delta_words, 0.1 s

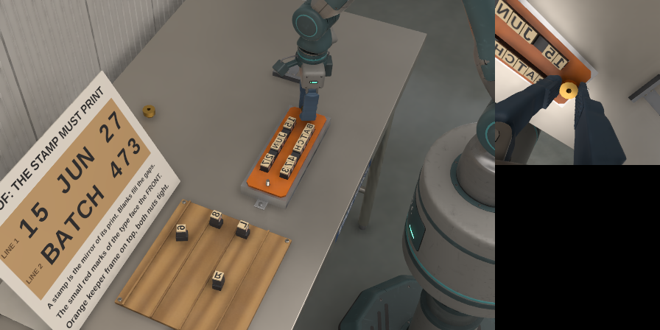R 137 1076 1116, -1 100 0, -3 0 100, 28. Base. Camera 1129, 0 76 66, 100 0 0

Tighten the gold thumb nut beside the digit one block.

R right 5 down 1 near 1 tipnear 1 cw 16 tipright 1 close 13 B500500500
